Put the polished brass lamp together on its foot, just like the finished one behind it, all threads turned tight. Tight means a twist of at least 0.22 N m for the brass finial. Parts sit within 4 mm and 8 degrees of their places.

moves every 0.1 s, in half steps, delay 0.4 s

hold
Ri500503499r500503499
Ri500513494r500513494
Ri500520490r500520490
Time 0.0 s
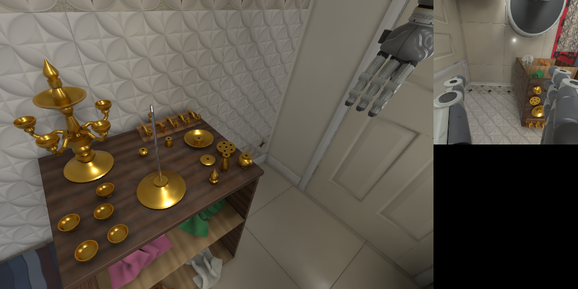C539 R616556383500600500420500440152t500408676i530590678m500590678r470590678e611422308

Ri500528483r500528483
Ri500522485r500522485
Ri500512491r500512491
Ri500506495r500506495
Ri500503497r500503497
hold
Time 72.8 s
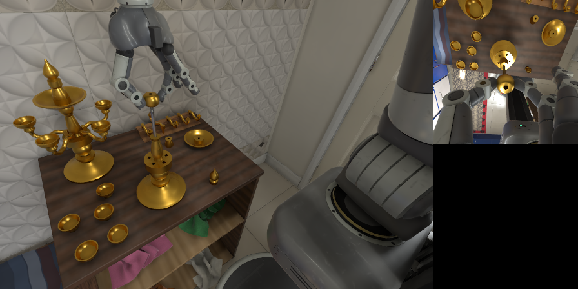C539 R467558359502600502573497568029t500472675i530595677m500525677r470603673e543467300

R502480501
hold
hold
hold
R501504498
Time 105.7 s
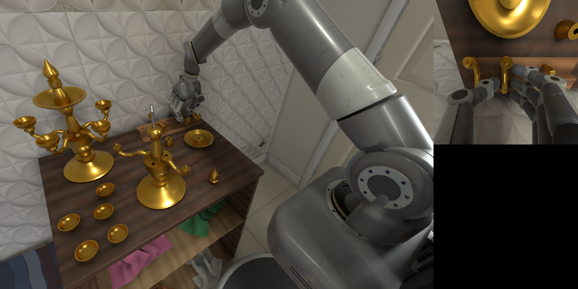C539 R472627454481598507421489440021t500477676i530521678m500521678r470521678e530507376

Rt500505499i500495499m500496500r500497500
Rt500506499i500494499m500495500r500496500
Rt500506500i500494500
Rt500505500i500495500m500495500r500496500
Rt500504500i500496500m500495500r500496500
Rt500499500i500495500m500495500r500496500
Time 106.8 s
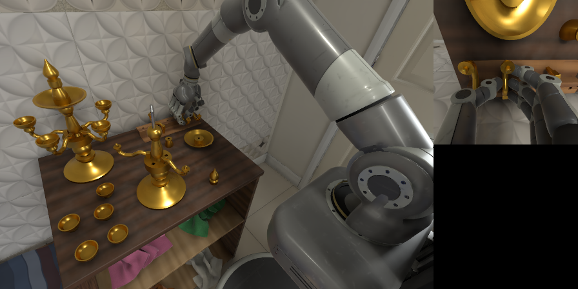C539 R472630454481598507421489440009t500482676i530513679m500514679r470515678e530509378

hold
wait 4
R500488500
R501476498
R498464495
R493456487500502500500
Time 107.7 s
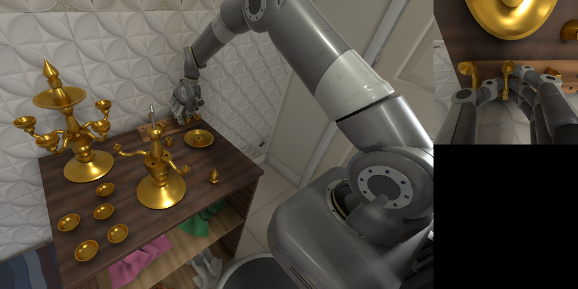C539 R472630454481598508421489440006t500485675i530513678m500514678r470515678e530509378

R479448463500510500500
R469444437500518500500
R461442423500522500500
R461442419499526497500
R460444416499528497500
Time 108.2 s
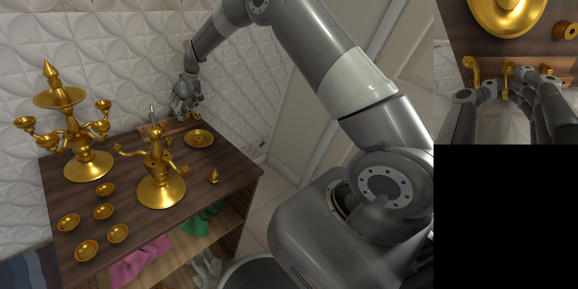C539 R472623452481598508420489440006t500485675i530513678m500514678r470515678e530505375

R459446413498530499500
R459448413498532499500e480466420
R461450414498532499500e482472421
R463452411497534498500e488474427
R467452408495534497500e492478432
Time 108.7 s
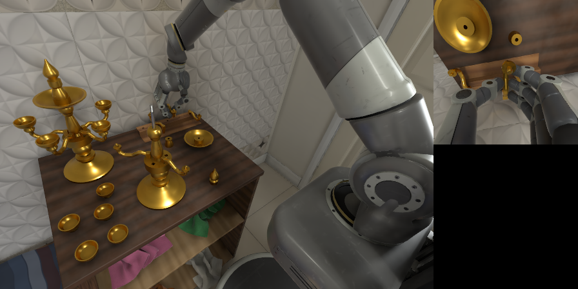C539 R462608432483598512409490459006t500485675i530513678m500514678r470515678e526491357

R469456407494532499500e495480435
R470460406496532500500e500482438
R473464405496532500500e504482440
R478468400496530500500
R483472399498528499500
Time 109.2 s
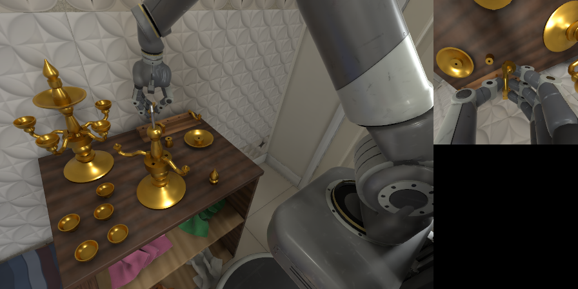C539 R451594408488598514401489490006t500485675i530513678m500514678r470515678e523482336

R490478396498526499500
R498486393498524499500
R507494394500520500500
R521504397501512498500
R534512402
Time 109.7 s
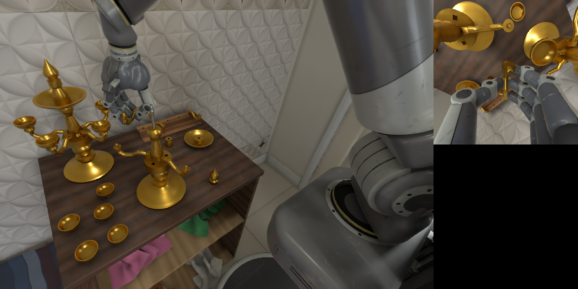C539 R444585381491599514403489519006t500485675i530513678m500514678r470515678e525477319

R555524423498500499500
R569534442
R563536469
R545532489
R523520499
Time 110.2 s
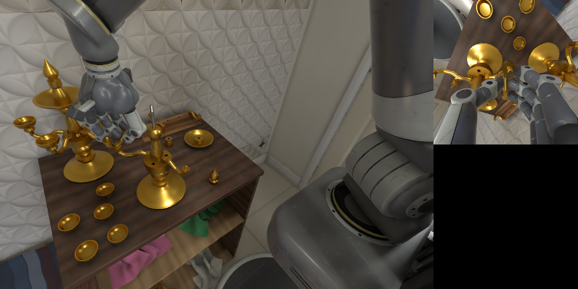C539 R448584353494599516406489533006t500485675i530513678m500514678r470515678e533471306

Rt500517493r500490496
R503498499
hold
R500500500
R500508500
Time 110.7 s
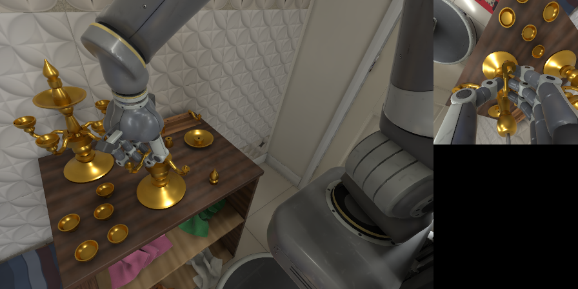C539 R461593345494599515406489533006t500485675i530513678m500514678r470515678e541467305

R502516501500498500500
R502516501
R502514501
R500512500
R500510500
R501506498
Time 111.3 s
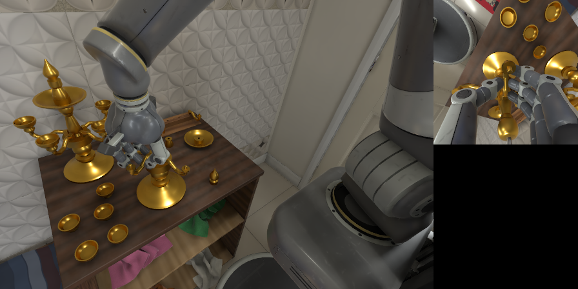C539 R462594345494599515406489533006t500485675i530513678m500514678r470515677e540468305

R501502498
hold
hold
R502502501496500500500
R501506503493502501500
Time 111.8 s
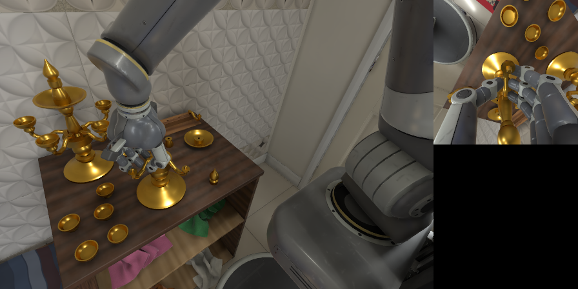C539 R462598345494599515406489532007t500485675i530513678m500514678r470515677e539468305

R501512503
R501516503e488506498
R502510501498500499500e491506495
Re497502498
R502500501
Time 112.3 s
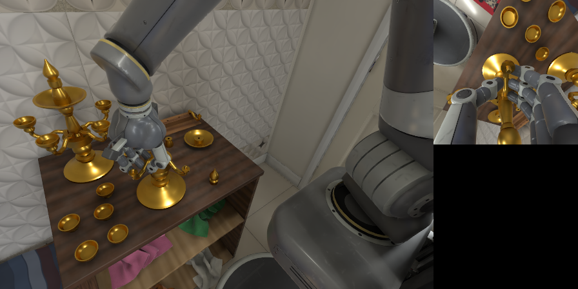C539 R462599345494599512406490533007t500484675i530513678m500514678r470515677e538469306

hold
Rt500513494i500493497m500493497r500493497
Rt500504498i500498499m500498499r500498499
Rt500499500i500501500m500501500r500501500
Rt500498500i500502500m500502500r500502500
Rt500497500i500503500m500503500r500503500
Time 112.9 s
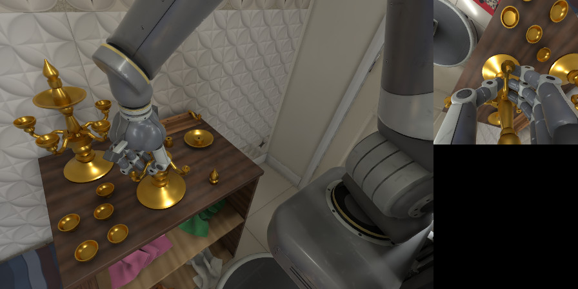C539 R462600345494599512406490533006t500485675i530513678m500514678r470515677e536470306

Rt500496500i500504500m500504500r500504500
R500500500t500494500i500506500m500505500r500505500
Rr500503500
hold
hold
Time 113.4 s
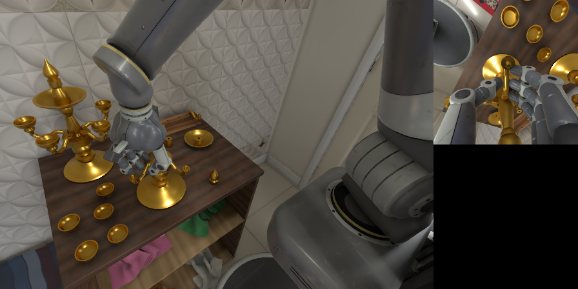C539 R462601345494599512406491533012t500482676i530516678m500517678r470518677e536470306

Rr500501501
Rm500499500r500499501
R499496502
R493472505500508500500
R484446512500516500500
R468430528500524500500
R450428548500530500500
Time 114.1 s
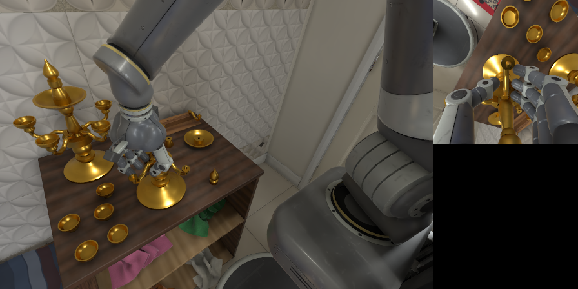C539 R462601345494599511406491534022t500476676i530521678m500521678r470522678e536470306

R437438563500536500500t500503499i500499500m500499500r500498499
R436450574500538500500t500499500i500501500m500501500r500499500
R443460585500540500500t500502500i500499500m500499500r500498500
R454466595500544500500t500500501m500500501r500501500
R473474602500546500500
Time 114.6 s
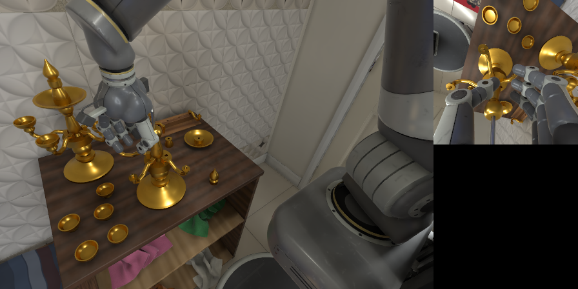C539 R454585353496599512415490552021t500476676i530521678m500521678r470521678e536470306

R494480604502546501500e454538534
R518490606501548503500m500500499e467530534
R536498605501548503500m500500499
R548508602503550504500
R553518594503550506500
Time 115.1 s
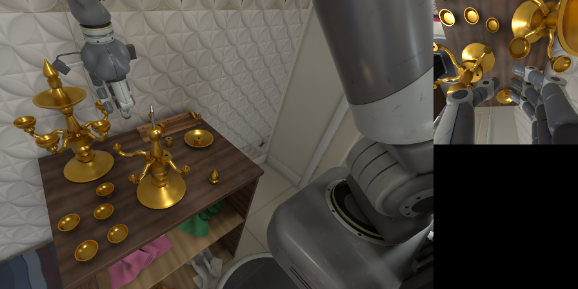C539 R442575378502599513443491582020t500477676i530521678m500521679r470520678e520480313

R555528590504550509500
R558536589507550508500
R554544588507548508500
R552548584509546509500
R548554582510546508500
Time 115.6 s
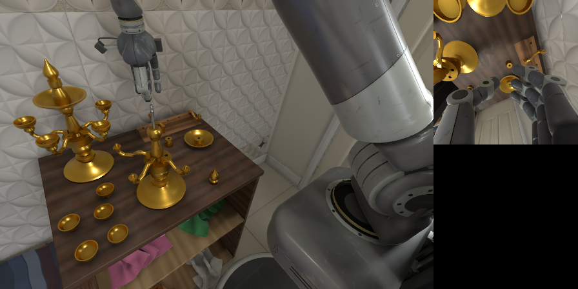C539 R453577405505599512487489599020t500477676i530521678m500521678r470521678e514486324

R546558581511546509500e474538529
R540564580512542507500
R538566579512540507500
R537568578513540505500
R535570577511538504500
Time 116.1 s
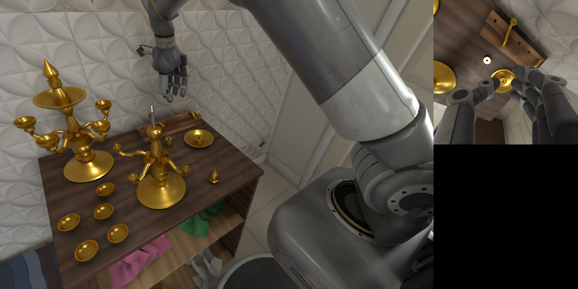C539 R468590429504599517534483593020t500477676i530521678m500521678r470521678e510493333

R531574575511532504500
R531572572511528501500
R523562557509522500500
R514548537506516501500
R506526517
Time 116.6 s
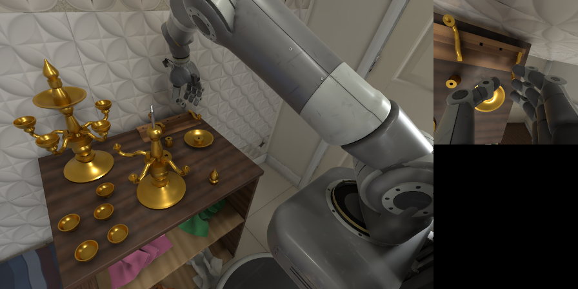C539 R478609451507597524566477571020t500477676i530521678m500521678r470521678e503507344

hold
hold
hold
hold
hold
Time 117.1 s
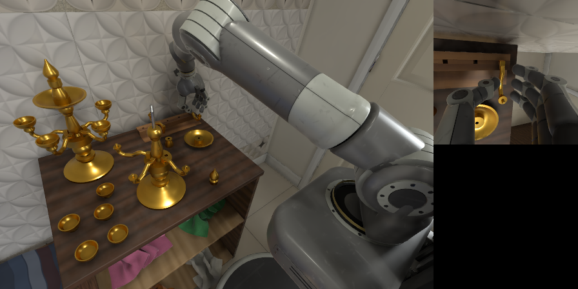C539 R483622462511596527577474559020t500477676i530521678m500521678r470521678e501521354

R500520500
R500538500
R502542501
R500532500
R500516500
hold
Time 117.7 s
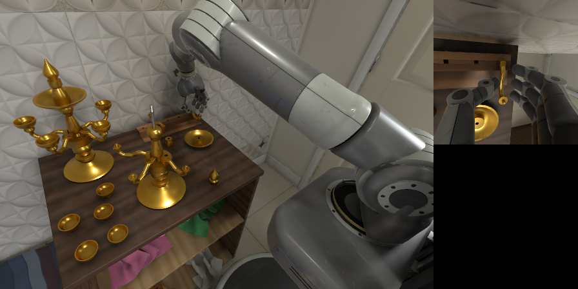C539 R483623462511595528577474559020t500477676i530521678m500521678r470521678e501522354

hold
Rt500505499i500496500m500497500r500496500
Rt500506499m500496500r500495500
Rt500506500i500495500m500496500
Rt500505500i500495500m500496500r500495500
Rt500499500i500495500m500496500r500495500
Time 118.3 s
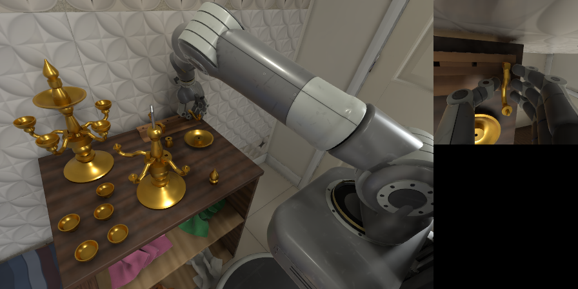C539 R483630462511595528577474559020t500477676i530521678m500521678r470521678e500525355

Rt500499500i500501500m500496500r500495500
Rm500495500r500495500
Rm500500501r500495500
Rt500507497i500494498m500497498r500497498
Rt500515494i500490497m500494497r500494497
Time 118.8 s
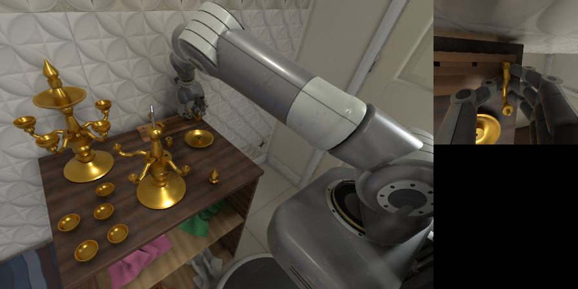C539 R483630462511595528577474559010t500482676i530516679m500516678r470514678e500525355

Rt500520491i500488496m500490496r500492496
Rr500491496
Rt500518492
Rm500491496
hold
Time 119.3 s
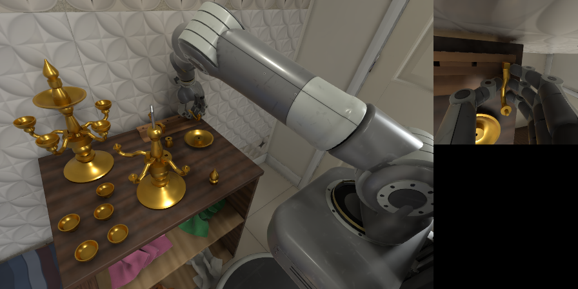C539 R483630462511595528576474559008t500482676i530515678m500513678r470511678e500525355

hold
R500490500
R501478498
R499464493500498500500
R501454482500494500500
R500452454500482500500e502442451
R501452425500472500500
R500452406498464499500
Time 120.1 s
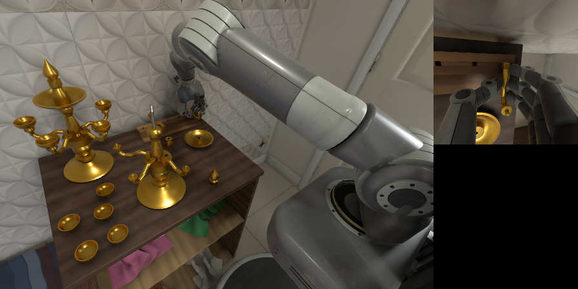C539 R483628462511595528577474559007t500483675i530514678m500513678r470511678e500524355

R503452401499458497500
R504456399499452497500
R504456399497450498500
R503456401497448498500
R503456401497446496500
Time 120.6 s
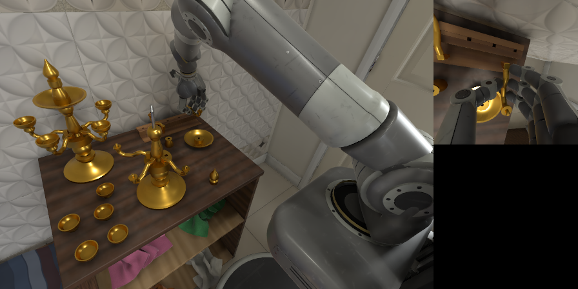C539 R483615447505595530563474573006t500483675i530514678m500513678r470511678e503506341

R503456401499446497500
R503458401499444497500
R504460402497446496500
R503460401497448498500
R499464399497450498500
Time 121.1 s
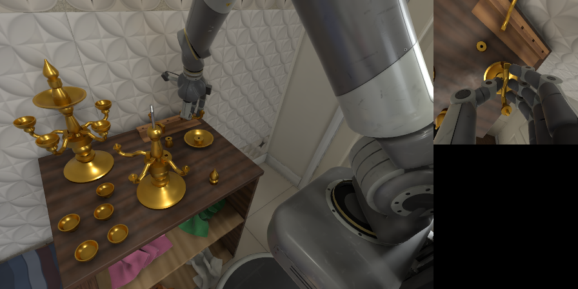C539 R483603419492596528521474594006t500483675i530514678m500513678r470511678e521481325

R498470398499452497500
R491482397499456497500
R488492399499460497500
R488506420498470499500
R489514446498482499500
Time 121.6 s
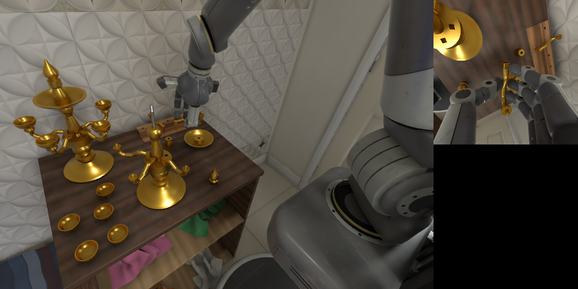C539 R483593391480596521472474592006t500483675i530514678m500513678r470511678e546465316

R494512474498492499500
R498504492
hold
R502498501498500499500
hold
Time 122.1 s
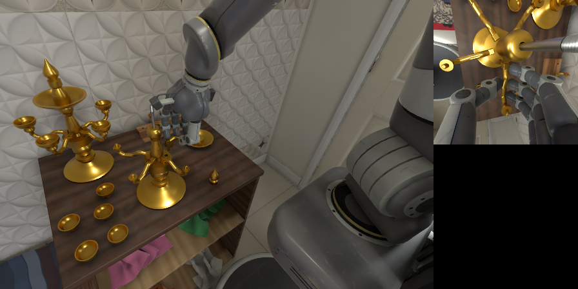C539 R481592368475596514444474579006t500483675i530514678m500513678r470511678e558462313

hold
R494506506
R491514509
R494518506
R499514502
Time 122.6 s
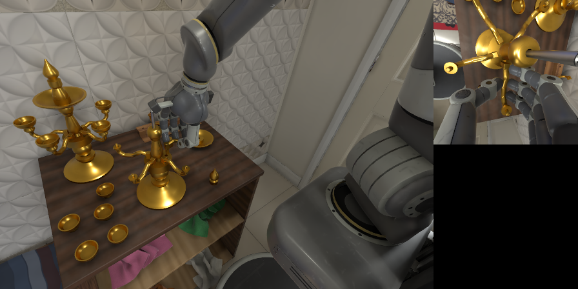C539 R480592367476596513443475578006t500483675i530514678m500513678r470511678e558462313

R502512501
R500512500
R500508500
hold
hold
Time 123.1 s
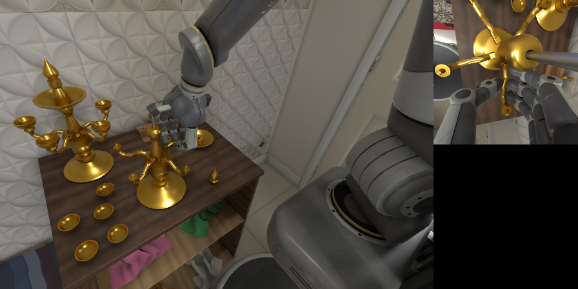C539 R479596368476596513443475578006t500483675i530514678m500513678r470511678e553463314

hold
R500504500501500498500
R499508497502500497500
R497512496
R498514499501500498500
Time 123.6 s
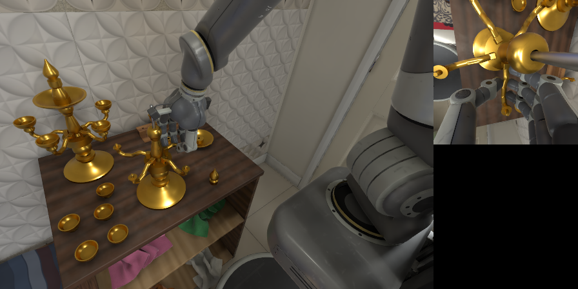C539 R479598368476596513443475578006t500483675i530514678m500513677r470511678e552463314

hold
hold
hold
R498502499t500509497i500495498m500495498r500495498
Rt500500499i500499500m500499500r500500501
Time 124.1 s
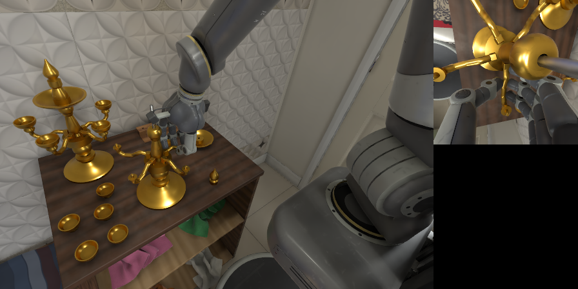C539 R479600368478596514443475578006t500483675i530514678m500513677r470511678e549464313

Rt500498500i500501500m500501500r500501500
Rt500497500i500503500m500503500r500503500
Rt500497500i500504500m500504500r500504499
Rt500495500i500506500m500507500r500509500
Rt500496500
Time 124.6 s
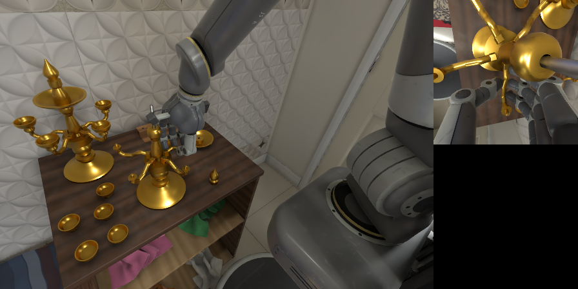C539 R479601368478596514443475578008t500482676i530515678m500513678r470512678e549464313

hold
hold
hold
Rt500501500i500499500
hold
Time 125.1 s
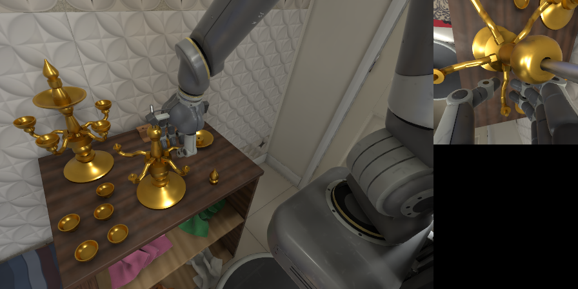C539 R479601368478596514443475578020t500477676i530521678m500520678r470519678e548464313

R501486503500494500500r500499500
R498462508498486499500
R490448531499474497500
R478448561500462496500
R467464580499454493500m500499500e458516529
R465484588499448493500e438526541
R466500586500446496500e436534553
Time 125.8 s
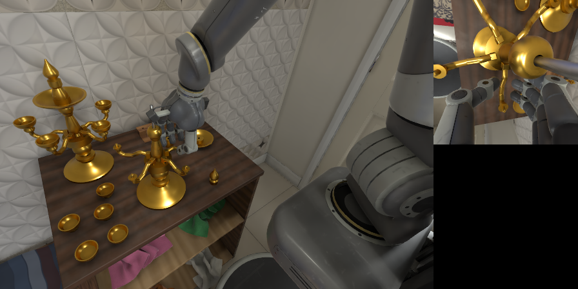C539 R479597368477597513439476575021t500477676i530521678m500522678r470521678e551464314

R467510584502446497500
R466516582502444497500
R463520578505444496500
R463524578505444496500
R465528575504444497500
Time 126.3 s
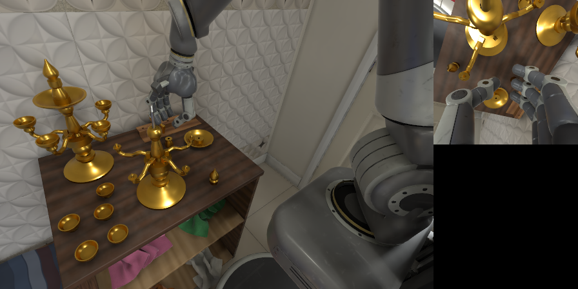C539 R471589388479598503411480542020t500477676i530521678m500521678r470521678e541469324

R465532575505446498500
R464536572505446498500
R463542571507444499500
R464552574507444499500
R465560570507448499500
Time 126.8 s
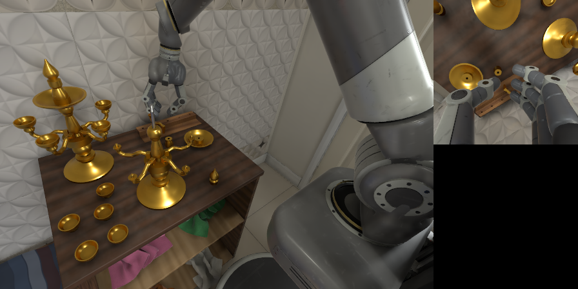C539 R461595410485599495402484490020t500477676i530521678m500521678r470521678e527483344

R467568567506450501500
R471566557505458503500
R479556541505470503500
R487536523503482502500
R494516506
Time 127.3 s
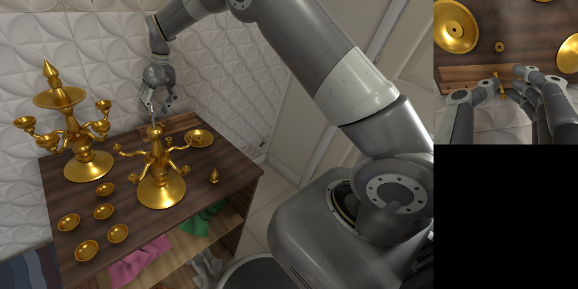C539 R451608430490599493420488441020t500477676i530521678m500521678r470521678e518505363

hold
hold
R500498500502500501500
hold
hold
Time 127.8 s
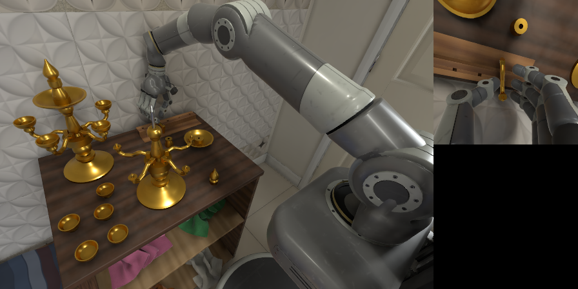C539 R447621439491599493437489423020t500477676i530521678m500521678r470521678e515522373

R500510504
R500522509
R501530507e490522501
R501530503e490518501
R499526497
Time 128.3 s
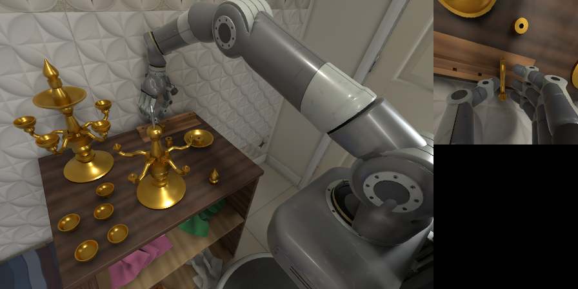C539 R447620439490599494437489423020t500477676i530521678m500521678r470521678e515521372

R501520498
R500512500
hold
hold
Rt500503500i500496500m500496500r500496500
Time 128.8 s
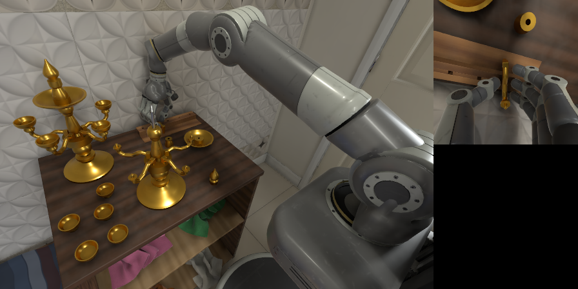C539 R447627440491599494437489423020t500477676i530521678m500521678r470521678e513526373

Rt500499500i500495500r500495500
Rm500496500r500495500
Ri500495500m500496500r500495500
Ri500495500m500496500r500495500
Ri500495500m500496500r500495500
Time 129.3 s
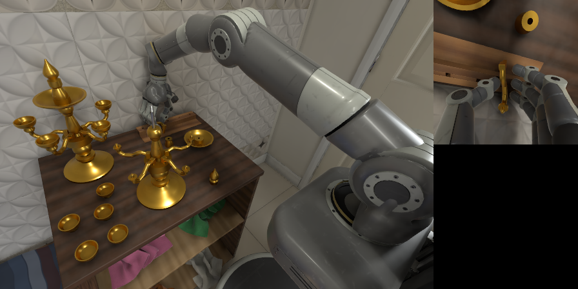C539 R447629440491599494437489423019t500477676i530520678m500520678r470520678e513527373

Ri500495500m500495500r500495500
Ri500495500m500495500r500494500
Ri500495500m500495500
Ri500499500m500501500r500499500
Rt500503499i500499499m500499499r500499499
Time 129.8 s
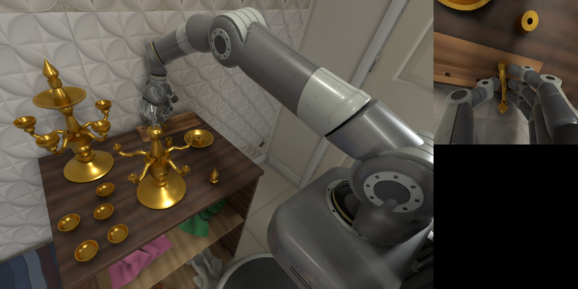C539 R447629440490599494437489423014t500476675i530513678m500514678r470512678e513527373

Rt500505499i500499499r500498499
Ri500498499
hold
Rm500499500
Rt500502500m500498500
